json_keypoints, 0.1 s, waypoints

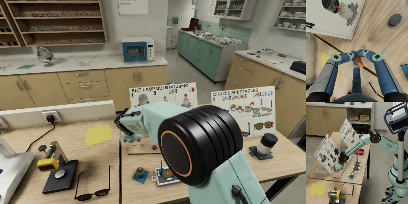R 565 363 79, 45 7 -89, -89 -10 -45, 2, tips 0 -7 145, 9 4 146, -9 4 146. Base. Camera 60 217 659, 83 6 -56, 8 -100 0
{"arm": {"points": [511.1, 355.4, 185.7, 574.5, 364.4, 83.6, 555.2, 362.2, 73.8], "thumb": [0.0, -7.2, 145.1], "index": [9.3, 4.0, 146.3], "middle": [-8.6, 3.5, 146.3]}, "base": [0.0, 0.0, 0.000]}

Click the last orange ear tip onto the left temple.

{"arm": {"points": [478.1, 305.0, 239.3, 537.6, 325.8, 136.4, 514.0, 322.1, 125.3], "thumb": [0.0, 6.8, 137.1], "index": [-12.7, -5.5, 131.3], "middle": [13.4, -6.5, 131.3]}, "base": [-0.6, -0.1, 0.000]}
